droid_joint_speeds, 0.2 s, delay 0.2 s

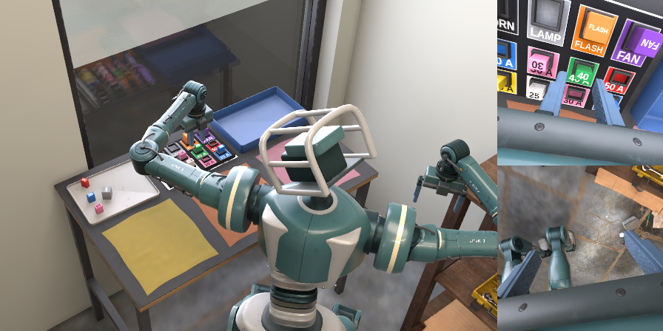R joints 94 79 -73 127 -77 105 -129, 327 -321 153, 0 0 -100, -1 -100 0, 110. L joints 73 78 -66 91 87 -98 67, 425 488 79, 0 0 -100, 82 -57 0, 35. Torso joints 249. Base. Camera -1021 -112 1493, 69 19 -70, 30 -95 3

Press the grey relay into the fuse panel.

[0.00, 0.00, 0.00, 0.00, 0.00, 0.00, 0.00, 0.00, -0.13, 0.53, -0.01, 0.21, 0.16, 0.17, 0.19, 0.68, 0.000, 0.000, 0.000, 0.00]
